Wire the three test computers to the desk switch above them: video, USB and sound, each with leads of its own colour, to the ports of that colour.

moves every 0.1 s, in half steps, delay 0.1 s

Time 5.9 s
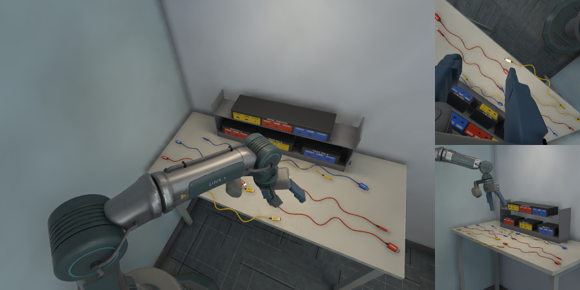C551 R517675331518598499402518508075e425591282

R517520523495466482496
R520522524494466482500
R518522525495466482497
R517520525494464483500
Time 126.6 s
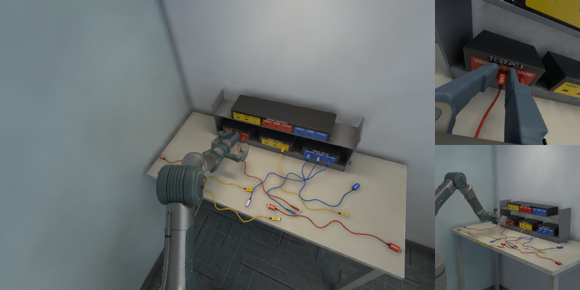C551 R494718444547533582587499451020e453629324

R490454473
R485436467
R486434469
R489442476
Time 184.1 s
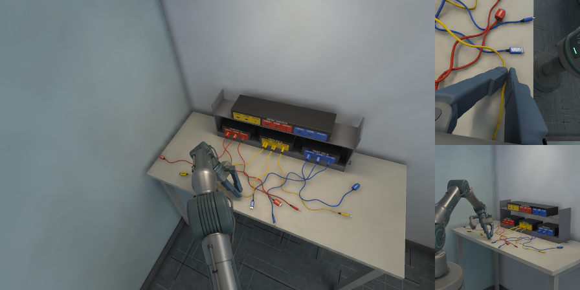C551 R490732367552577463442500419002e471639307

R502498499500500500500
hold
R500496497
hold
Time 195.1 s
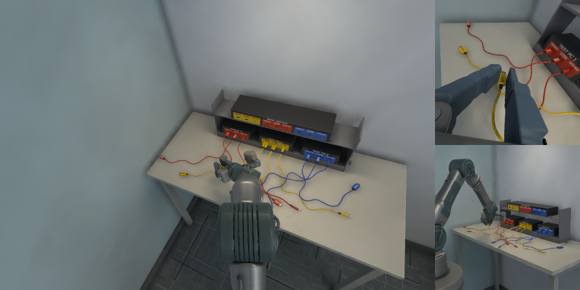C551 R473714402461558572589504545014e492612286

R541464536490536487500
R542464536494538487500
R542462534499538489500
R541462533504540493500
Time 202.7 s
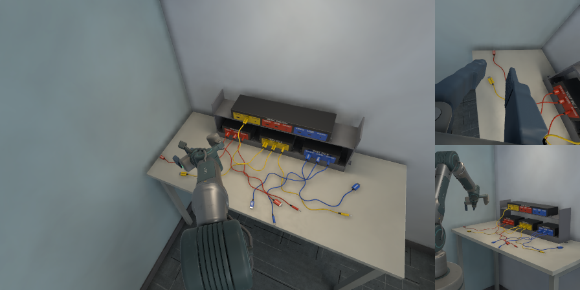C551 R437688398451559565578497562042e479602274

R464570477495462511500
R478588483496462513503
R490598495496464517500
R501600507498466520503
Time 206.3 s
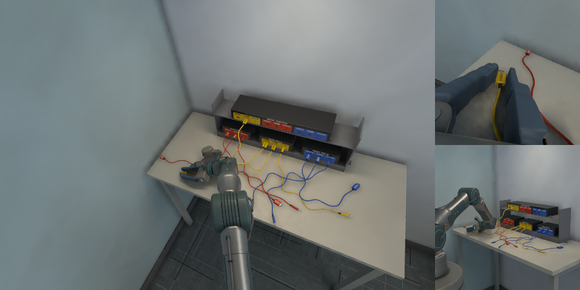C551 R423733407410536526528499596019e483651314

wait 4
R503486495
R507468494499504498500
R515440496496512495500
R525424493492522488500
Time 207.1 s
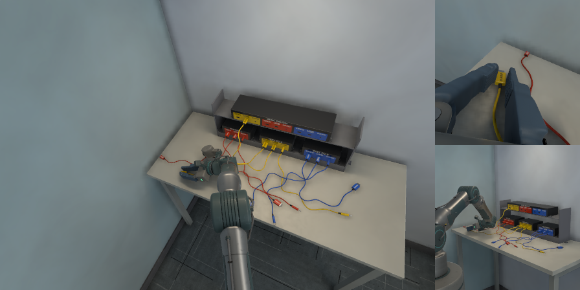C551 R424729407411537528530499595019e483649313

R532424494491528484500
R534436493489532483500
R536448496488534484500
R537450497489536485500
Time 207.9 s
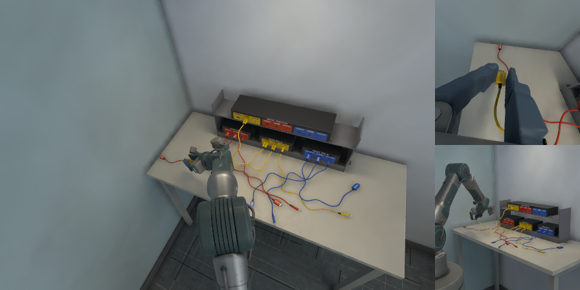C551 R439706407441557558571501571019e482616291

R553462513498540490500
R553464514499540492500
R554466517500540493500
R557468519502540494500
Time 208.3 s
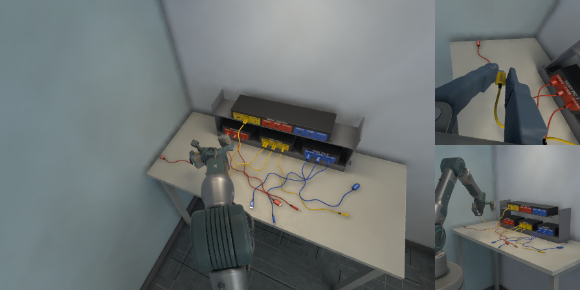C551 R450699410463560571588497548019e481609284

R557468520505540496500
R559470521506540496500
R558472521506540496500
R557474524508540496500
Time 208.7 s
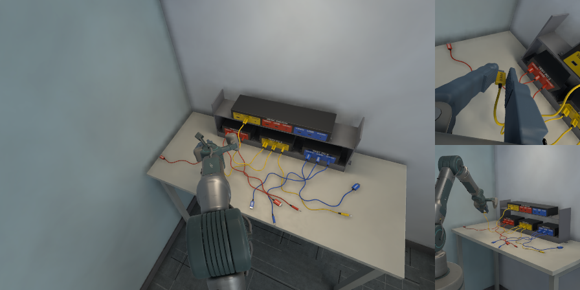C551 R462693415487559580598493521019e480607281

R556476523509540496500
R556478526511540498500
R557480527512540500500
R556486527514538499500
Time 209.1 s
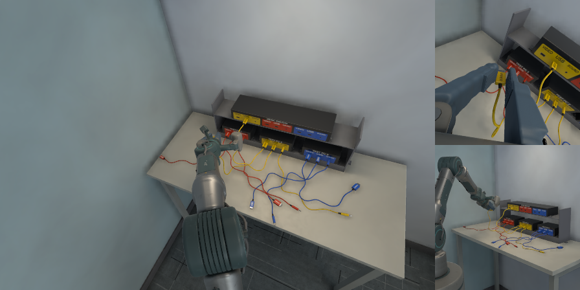C551 R474689421511554584599492492019e478608282

R554488528516538498500
R552490531516538499500
R552494532516538500500
R551496530518534498500
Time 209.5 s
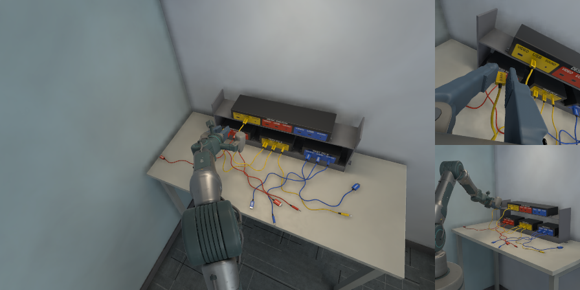C551 R485687427534545583593494465019e476613288

R543496525518530499500
R535496519515524499500
R523496511511516499500
R516496505507510501500
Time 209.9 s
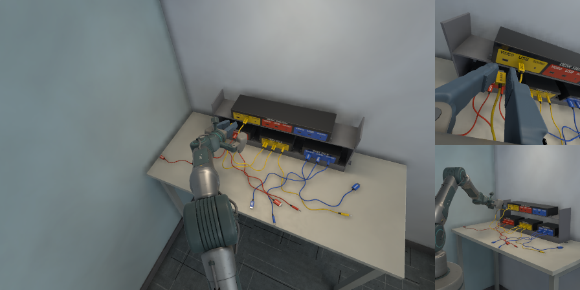C551 R493687432550536579584498447019e474622295

R507494500
hold
hold
R501498497
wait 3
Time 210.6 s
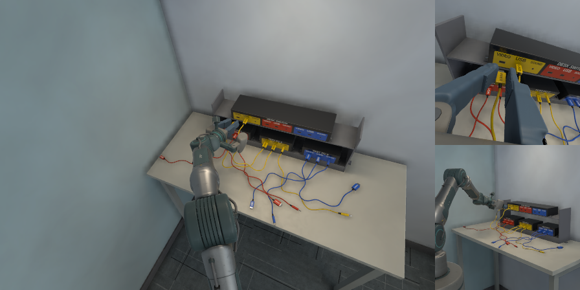C551 R494687433553534578583500444019e474623297

hold
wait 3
R506496506
R510494515502502499500
R513496523
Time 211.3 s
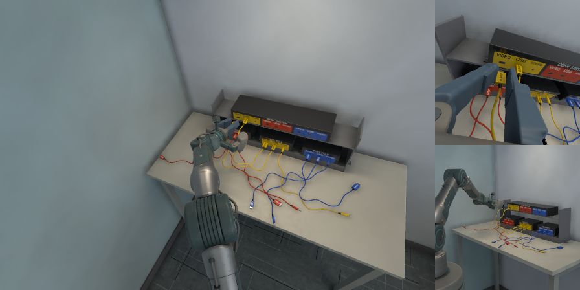C551 R495687434553534578583500444019e474624297

R514494524
R513494520
R512494514
R507496510502500499500
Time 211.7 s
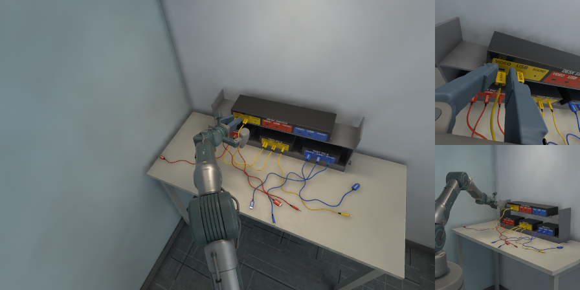C551 R498687439553534577582500443019e475628300

R506496508
hold
hold
hold
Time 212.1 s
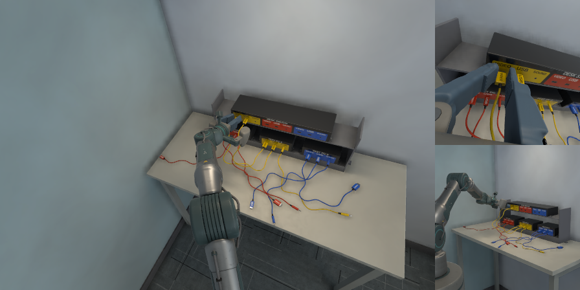C551 R498686440554533577582499443019e475630302

R511496509
R518496517
R523496521503500498500
R527496518
R526494519
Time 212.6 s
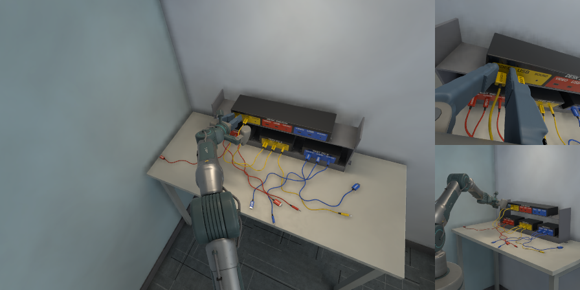C551 R499686441553534578583499444019e476631302

R521496515504504500500
R512496504503504501500
R502496496501504502500
R499496491
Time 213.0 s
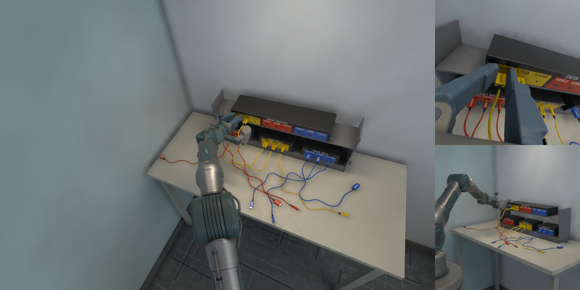C551 R499686442553532579583499444019e476631303

R499496488500502500500
R499496488
hold
hold
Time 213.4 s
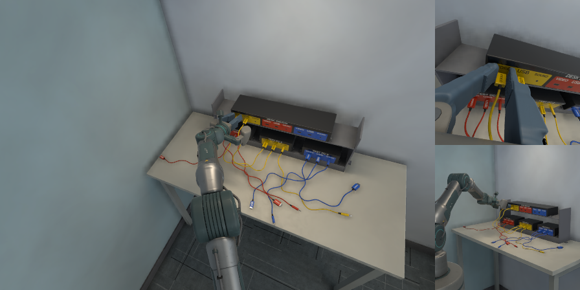C551 R499686442553532578583500444019e475630302

R502496492497502499510
R501496494497502499506
R502496496
R501494494
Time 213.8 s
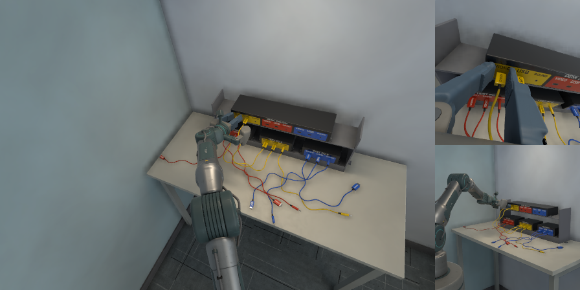C551 R499686441554533577582499443029e475630302

R501486490501500502500
R496472479502502503500
R488458457503508505500
R480454438504516509500
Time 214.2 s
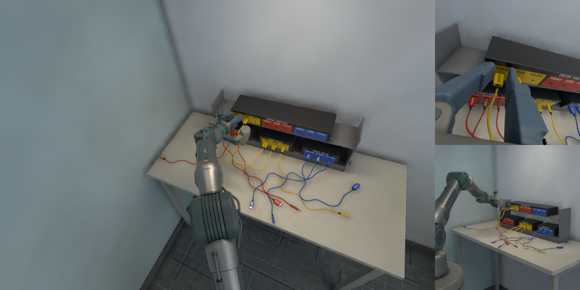C551 R498683439554533577582501442025e475628300

R484472423503526513500
R492498416500534517504
R496516414499538517500
R498518412500538514505
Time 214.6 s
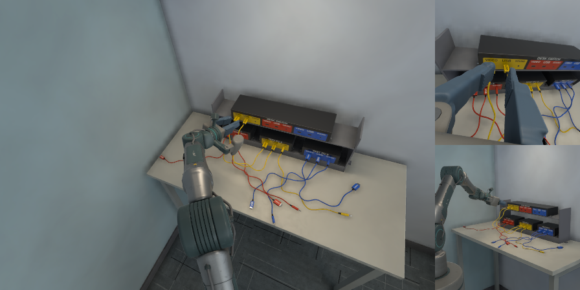C551 R495679424564538567569509428027e471620293

R500520414498540512500
R503522415497540512500
R504524417496540511500
R506522417496540509504
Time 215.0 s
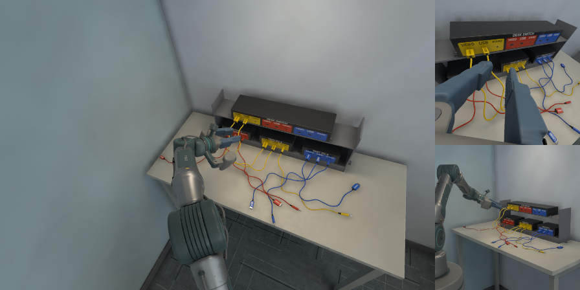C551 R495684406576544547546514412030e468618290

R507522418496542509500
R508524418495542507500
R510524420494540506500
R511524424494540504500
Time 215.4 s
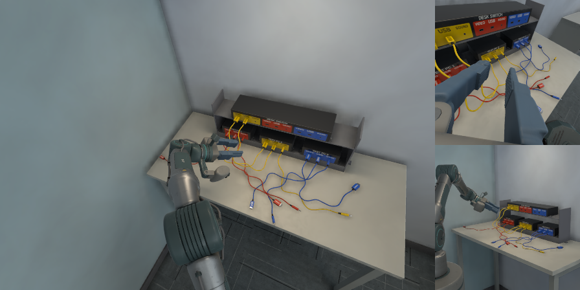C551 R496689390584550524519514403034e466618290

R512522425492542504500
R512524426492542503504
R512524429490540502500
R514524431490540502505
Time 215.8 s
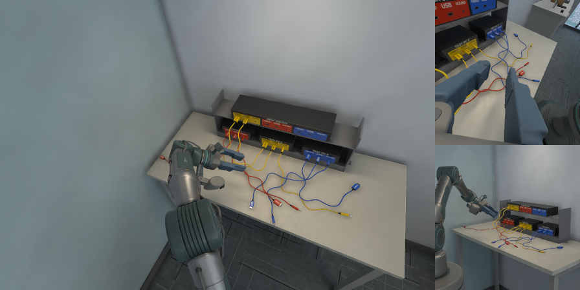C551 R498694375585552498491510401037e465620292

R519522437490540501500
R520524444489538499500
R520520455491534499500
R518516465494528500500
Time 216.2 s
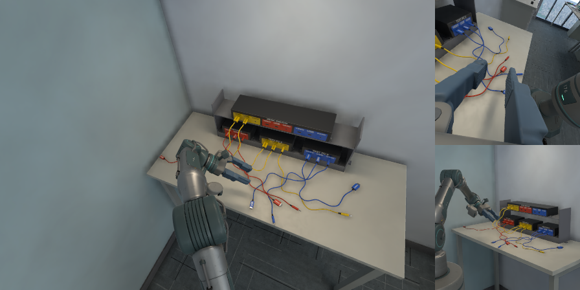C551 R501699363581551471465503406039e467625297

R514508476496518500500
R510506484496512500500
hold
hold
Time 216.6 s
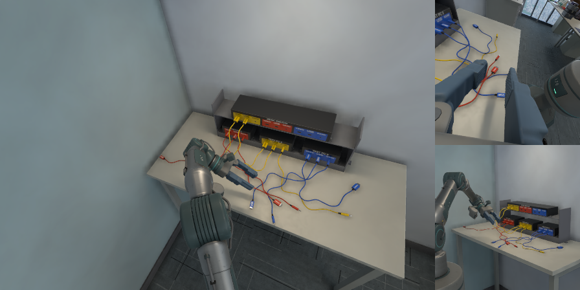C551 R503702359577550460453500411039e470628300

hold
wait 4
R506506495499500498503
R515518495498502496506
R528536493496504493500
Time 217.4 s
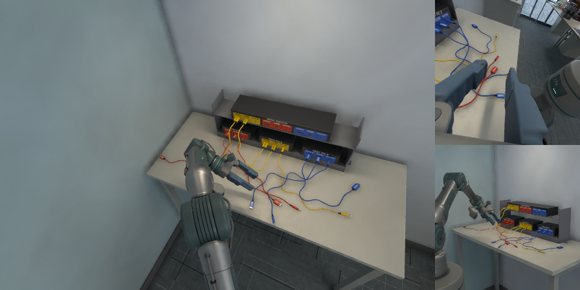C551 R504703359577549459453500412043e470629300

R537552492495506489504
R545562492493508488500
R545564491493508488500
R539554492494506490500
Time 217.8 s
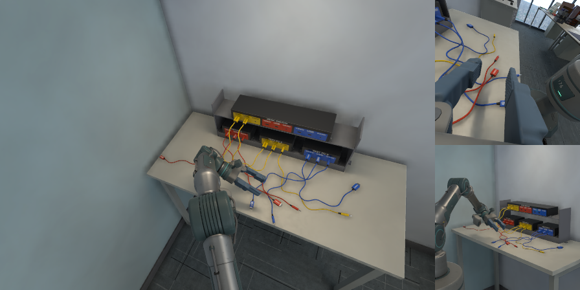C551 R512714358578542453449500414049e472637306

R531540494495504491503
R522526494499504494500
R513516495500502496500
R507506496
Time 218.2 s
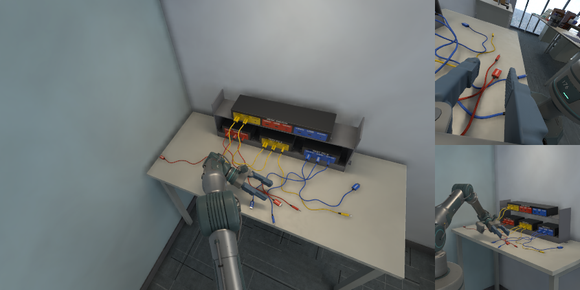C551 R518723357579535450446500416052e475645311

hold
hold
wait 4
R509508499500502500489
R514518500500502500481
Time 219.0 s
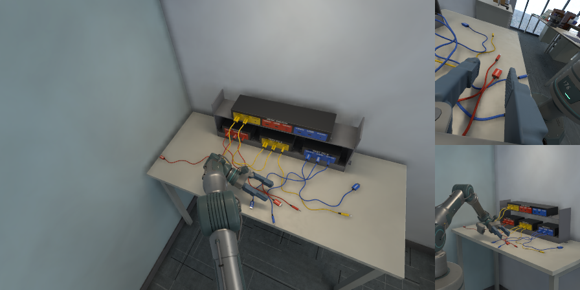C551 R518723357579535450446500416052e475646311

R519528500500502500500
R516530499500502500500
R515528497
R514520496
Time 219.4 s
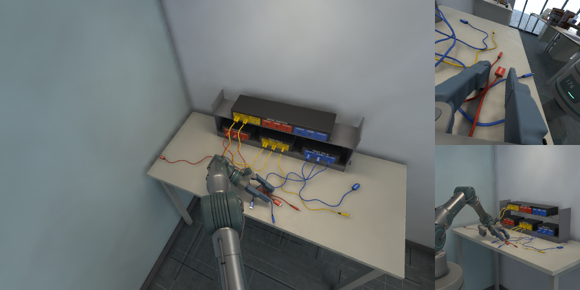C551 R521729357578535448445500417033e477651313

R515508490
R519502485
R522498483
R522498483
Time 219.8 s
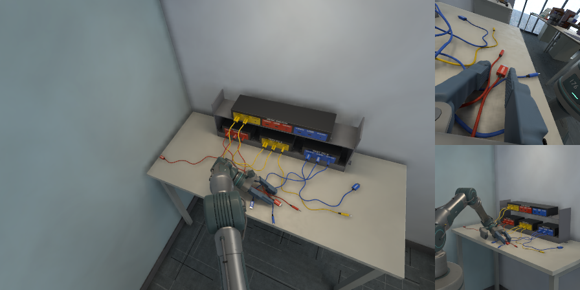C551 R524732356578535448445500417033e479651314

R518500488
R513502491
R508502494
hold
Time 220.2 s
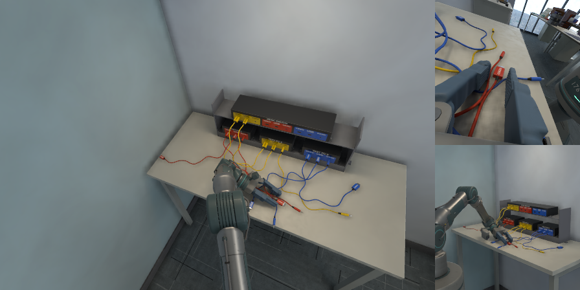C551 R528732354578535448445500417033e481649313

R505502497500500500467
hold
R502502496
hold
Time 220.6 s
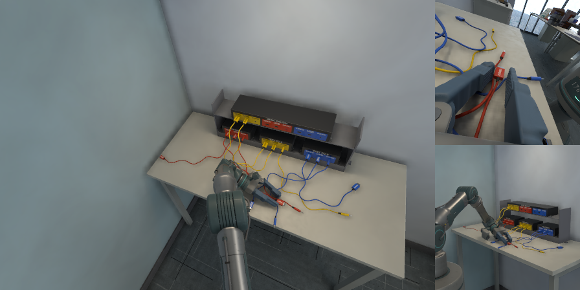C551 R528732354578535448445500417018e481649313

hold
hold
hold
hold
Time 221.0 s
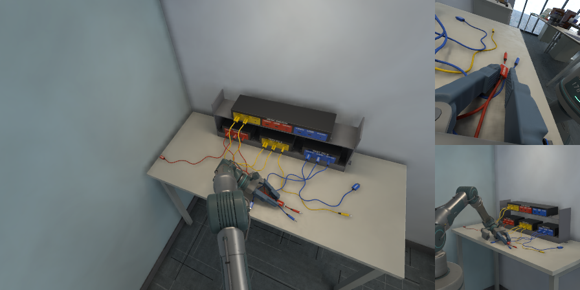C551 R528732354578534448445500417015e481649313

hold
hold
hold
R502500496500500500520
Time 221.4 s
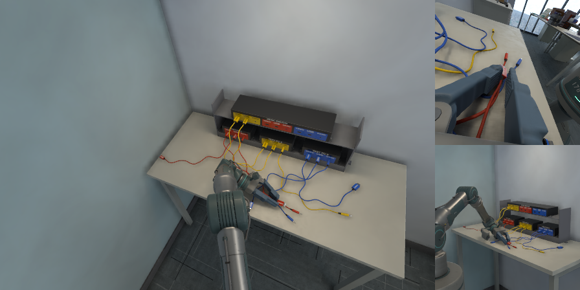C551 R528732354578534448445500417011e481650313

hold
R501498494
R499496491
R498496487
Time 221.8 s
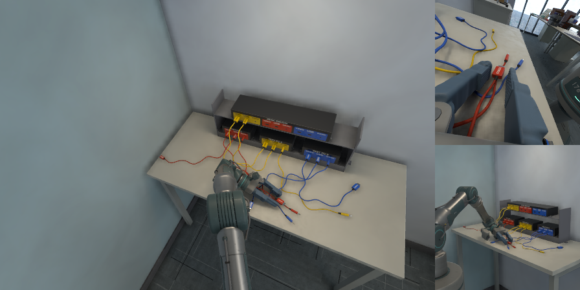C551 R528732354578534448445500417031e481649313

R512496482
R527496480
R527500487
R513502498
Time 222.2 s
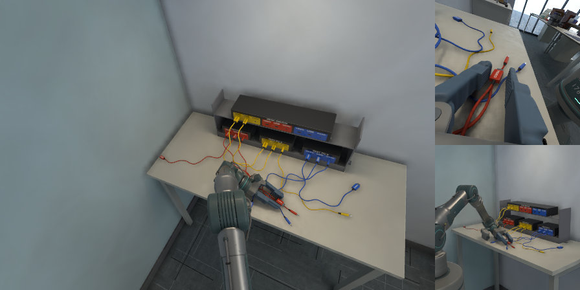C551 R531732351578534448445500417031e482647312

hold
hold
R501502502501500502469
hold
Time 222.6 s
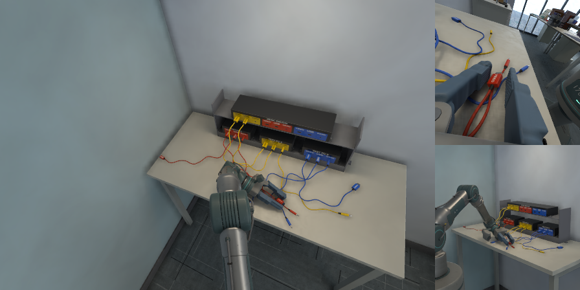C551 R532732350578534448444500417031e483647312

hold
hold
hold
hold
